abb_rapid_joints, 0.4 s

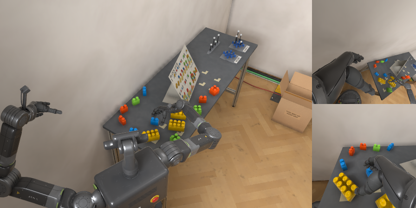R joints 1 68 -1 85 107 -55 -7, 433 -439 116, -2 58 -82, 100 3 0, 80, tips 15 -1 124, 21 94 125, 4 95 126, -12 94 122, -27 95 107. L joints 110 46 -40 96 101 -103 101, 373 160 637, 0 -81 -58, -93 -21 30, 96, tips 15 12 123, 21 -106 124, 4 -106 125, -13 -107 122, -28 -104 102. Torso joints 378. Base. Camera -576 259 1540, 57 -39 -72, -56 -83 0
T_ROB_R: MoveAbsJ [1.2,67.9,-1.3,85.1,107.2,-55.0,-7.1], vmax, fine, tool0;
T_ROB_R: g_MoveTo 80.2;
T_ROB_R: Set_thumb [14.8,-0.9,124.5];
T_ROB_R: Set_index [20.9,93.8,125.5];
T_ROB_R: Set_middle [4.0,94.8,125.7];
T_ROB_R: Set_ring [-12.3,94.4,121.8];
T_ROB_R: Set_little [-27.1,94.7,107.1];
T_ROB_L: MoveAbsJ [110.4,45.7,-39.7,95.8,101.2,-103.1,100.6], vmax, fine, tool0;
T_ROB_L: g_MoveTo 96.0;
T_ROB_L: Set_thumb [15.0,12.0,123.1];
T_ROB_L: Set_index [21.1,-105.7,124.2];
T_ROB_L: Set_middle [4.0,-106.2,125.3];
T_ROB_L: Set_ring [-12.6,-106.9,121.5];
T_ROB_L: Set_little [-28.1,-104.4,102.2];
Set_torso [378.0];
Set_base [0.0,0.0,0.0];

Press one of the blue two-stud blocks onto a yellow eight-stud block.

T_ROB_R: MoveAbsJ [21.8,59.9,-14.1,79.5,103.7,-69.5,-15.9], vmax, fine, tool0;
T_ROB_R: g_MoveTo 80.8;
T_ROB_R: Set_thumb [14.8,-1.6,124.4];
T_ROB_R: Set_index [20.8,94.0,125.4];
T_ROB_R: Set_middle [4.0,94.4,125.7];
T_ROB_R: Set_ring [-12.3,94.6,121.8];
T_ROB_R: Set_little [-27.3,96.1,106.9];
Set_base [-0.1,-0.1,0.0];
